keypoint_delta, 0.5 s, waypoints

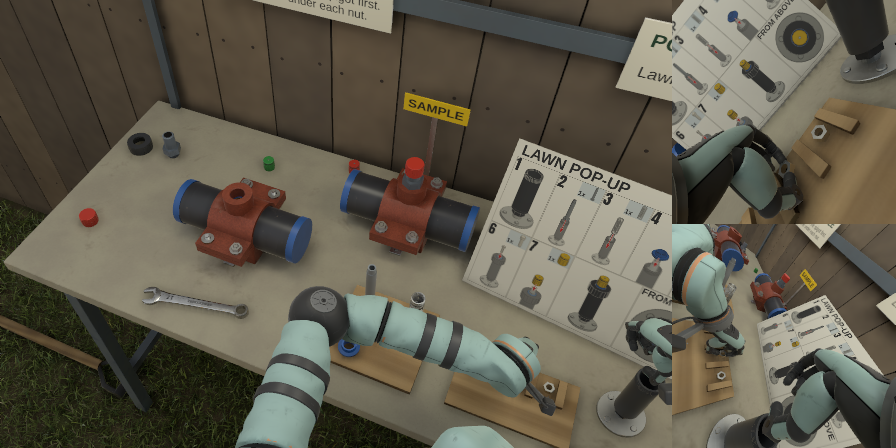R 442 831 419, 0 100 0, -20 0 98, 15, tips 14 20 91, 14 58 92, 6 37 62. L 313 1011 488, 0 100 0, -55 0 -83, 6, tips 15 -25 90, 15 -51 92, 6 -36 57. Base. Camera 1018, 0 77 63, 100 1 0

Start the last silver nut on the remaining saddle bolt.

R500501500500500496499500505t500500500i501501500m500500500 L500488500503500504497500495t501493498i501508496m500500497 B500500500
